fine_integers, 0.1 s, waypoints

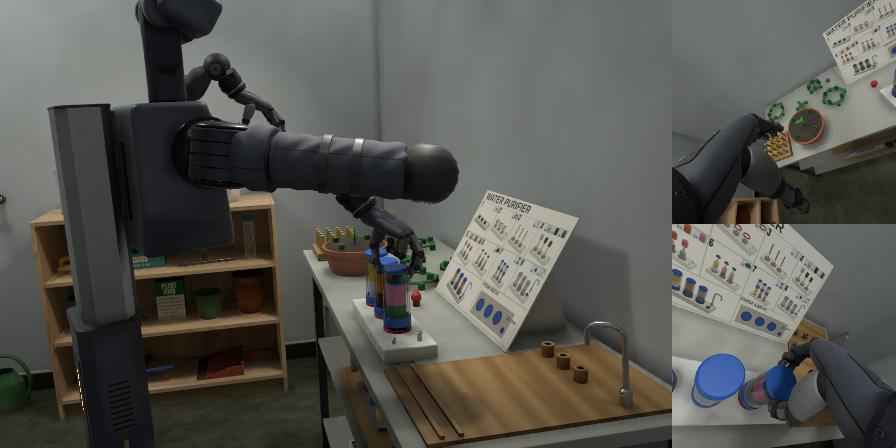R 435 -188 166, 1 0 -100, 74 -67 1, 49, tips 14 15 124, 24 78 125, 6 79 125, -10 43 56, -22 42 51. L 404 379 427, 0 0 -100, -98 18 0, 96, tips 15 12 123, 21 -106 124, 4 -106 125, -13 -107 122, -28 -104 102. Base. Camera -260 -1140 502, 50 85 -20, 86 -51 -5
43546,-18790,16599,28687,12750,122,4883,1398,1455,12399,2374,7811,12533,569,7865,12520,-988,4294,5570,-2197,4207,5109,40351,37866,42657,-20126,24090,30,9600,1510,1200,12309,2106,-10567,12423,401,-10621,12529,-1251,-10689,12155,-2812,-10439,10221,0,0,0

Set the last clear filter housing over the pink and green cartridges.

43453,-18839,16795,28498,13187,58,3495,1343,1343,12402,2376,7915,12532,593,7963,12518,-998,4318,5549,-2133,4124,5069,40336,37835,42680,-20177,24079,-9,9600,1510,1200,12309,2106,-10567,12423,401,-10621,12529,-1251,-10689,12155,-2812,-10439,10221,-1,2,1
